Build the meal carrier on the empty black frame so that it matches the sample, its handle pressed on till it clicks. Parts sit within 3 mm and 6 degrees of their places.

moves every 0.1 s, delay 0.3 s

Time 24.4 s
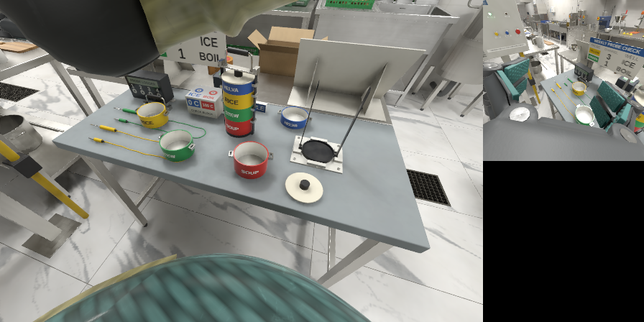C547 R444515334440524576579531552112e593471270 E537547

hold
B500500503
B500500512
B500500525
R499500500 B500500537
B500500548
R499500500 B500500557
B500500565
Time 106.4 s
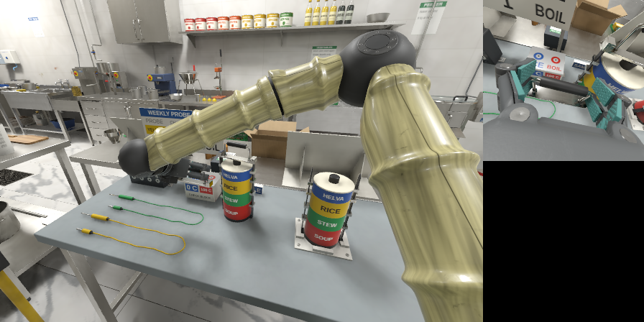C526 R464574395529556577593500464096e561496337 E494526

R546476485
R547477487
R549478489
R550479491500500500500
R551481493
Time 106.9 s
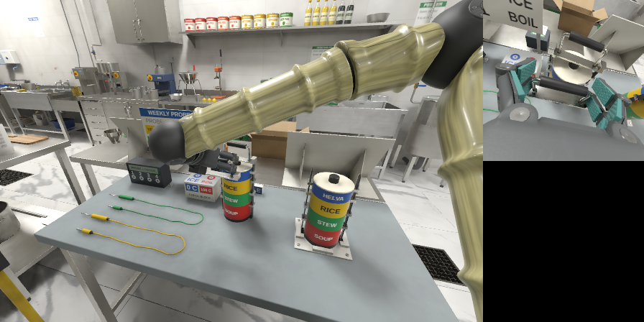C526 R491560384529556577593500464096e587489326 E494526

R551484495500500499500
R551486497
R551488498500499500500e555519475
R552491499500499500500e555524475
R554494499e552526474
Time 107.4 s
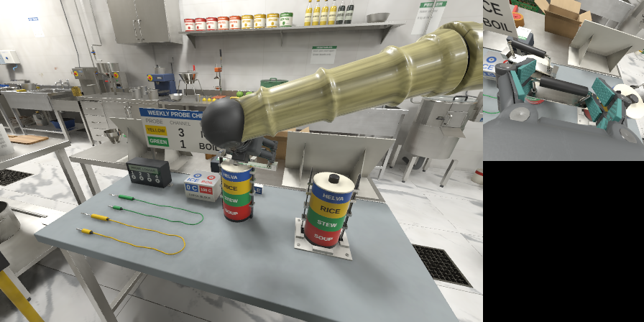C526 R518550381529556578594500465096e616492311 E494526

R553497498500500499500
R552500497
R550503495500500500500
R547505493
R539505491500500500500
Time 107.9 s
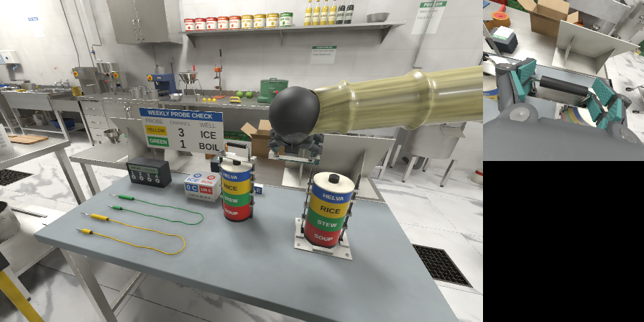C526 R544548380527556578594500467096e645507296 E494526

R530505492
R520505494
R513503495
R506501497
hold
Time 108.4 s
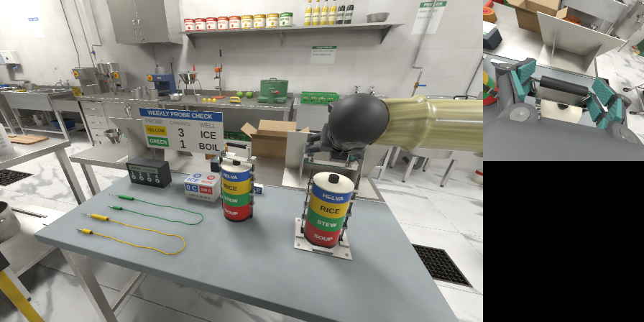C526 R566551376526556578595500468096e662523284 E494526

hold
hold
R500503499
R499506499
R499507500
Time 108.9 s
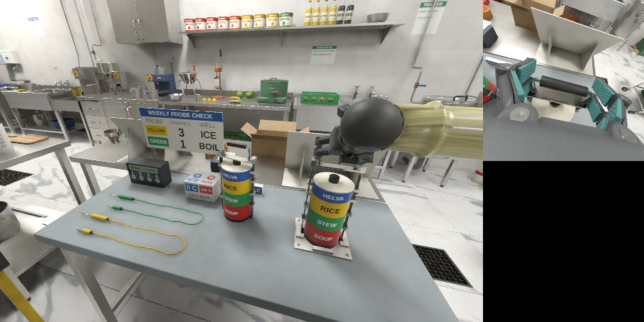C526 R568551375527556578595500468096e663525283 E494526

R499506500
R499506499
R499506499
hold
hold
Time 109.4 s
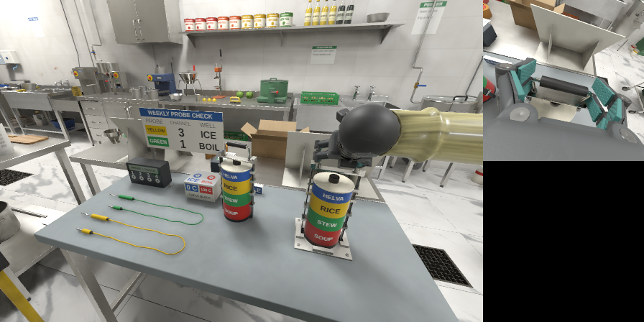C526 R568555375527556578595500467096e664526283 E494526

hold
R500504499
R499509500
R499512500
R499512499
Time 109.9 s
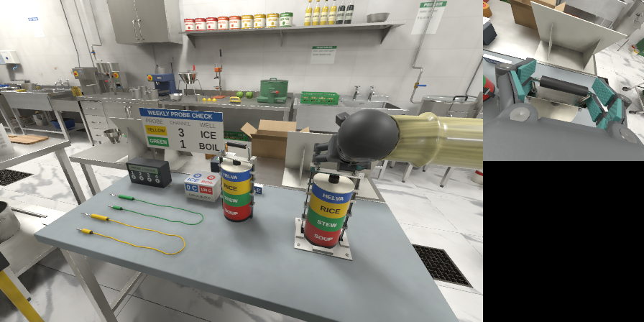C526 R568556375527556578595500468096e664527284 E494526

R499517499
R500519500
R500518500
hold
hold
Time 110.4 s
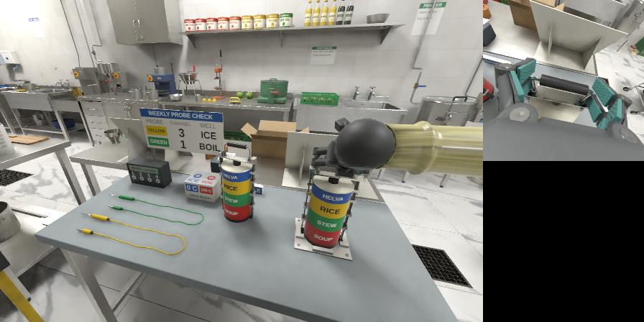C526 R568559375527554580594501467096e664528285 E494526

R500512501
R499506500
R499502500e500501502
R499498500498499499500
R500497500
hold
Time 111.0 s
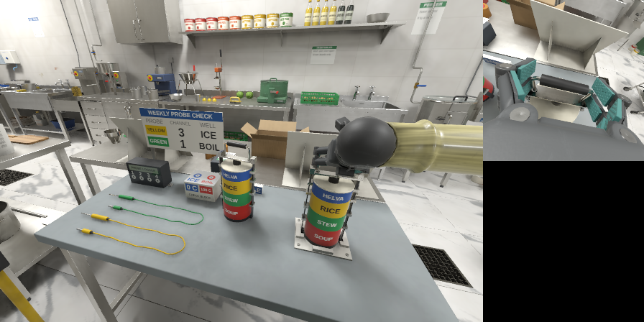C526 R568558375527556579594501467096e664527284 E494526

hold
hold
R499499499500500500500
hold
hold
hold
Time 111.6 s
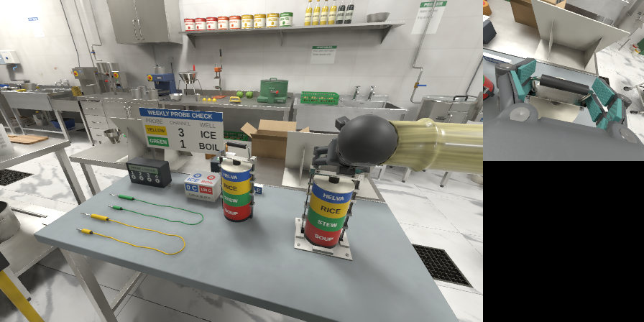C526 R568558375526556578595500468096e664528284 E494526

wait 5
R499499500500500500516
hold
hold
hold
R499497497
R496490491500500499500
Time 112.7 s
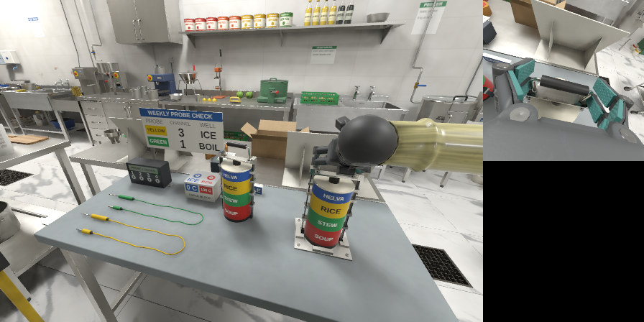C526 R568558375526556578595501468112e664528284 E494526

R493482484
R492475478
R491472475
R491471473
R491473476e495488495
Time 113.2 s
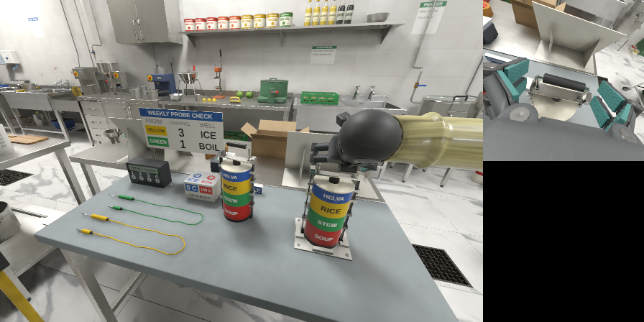C526 R566551369526556579595500468112e664524282 E494526

R492477480e496495501
R494483485e497498504
R497489490
R498493494
hold
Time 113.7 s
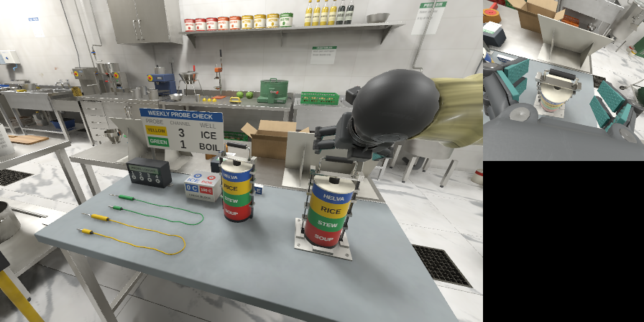C526 R562539358526556579595500468112e662519280 E494526

hold
hold
hold
hold
hold
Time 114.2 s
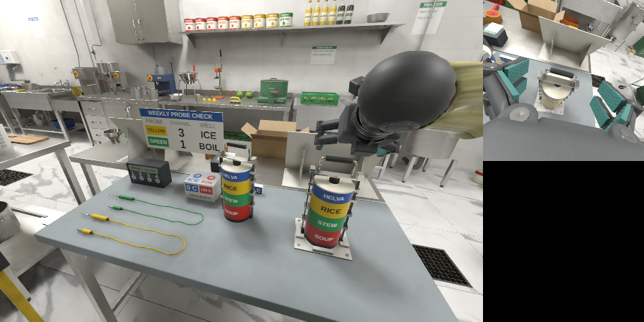C526 R562536355527556578595500468112e661519279 E494526

hold
hold
hold
hold
hold
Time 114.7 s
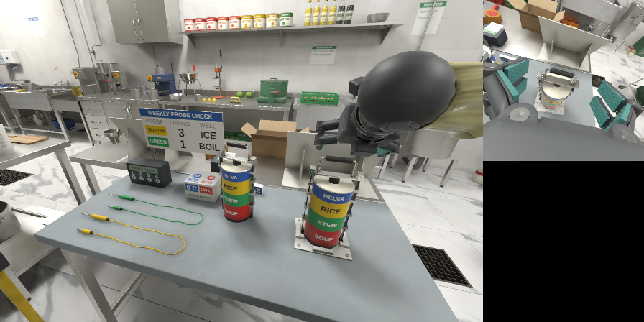C526 R562536355527556578595500468112e661519280 E494526

hold
hold
hold
hold
hold
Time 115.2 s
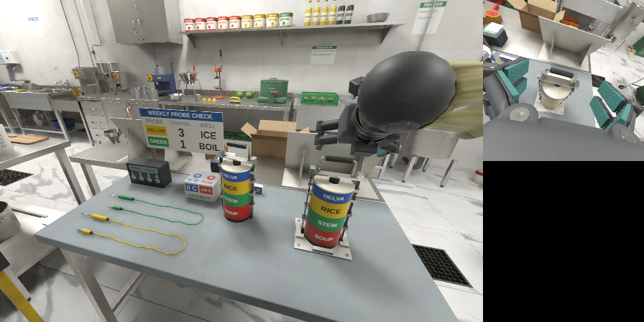C526 R562536355527556578595500468112e661519280 E494526

done
